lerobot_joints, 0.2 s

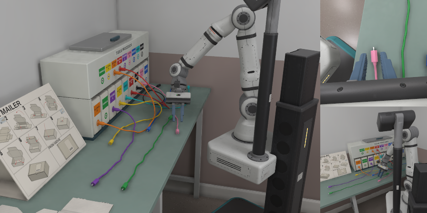R joints -34 5 134 39 53 -126, 271 275 65, -33 38 -86, 74 67 1, 24. Torso joints 345. Base. Camera -762 1444 713, 65 -67 -35, -71 -70 0
{"j1.pos": -33.7, "j2.pos": 4.7, "j3.pos": 134.2, "j4.pos": 39.2, "j5.pos": 52.6, "j6.pos": -126.0, "grip.pos": 22, "t1.pos": 345.4, "forward.pos": 0.0, "left.pos": 0.0, "turn_left.pos": 0.0}

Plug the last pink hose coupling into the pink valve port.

{"j1.pos": -33.8, "j2.pos": 5.6, "j3.pos": 134.3, "j4.pos": 39.5, "j5.pos": 52.0, "j6.pos": -127.1, "grip.pos": 22, "t1.pos": 345.5, "forward.pos": 0.0, "left.pos": 0.0, "turn_left.pos": 0.0}
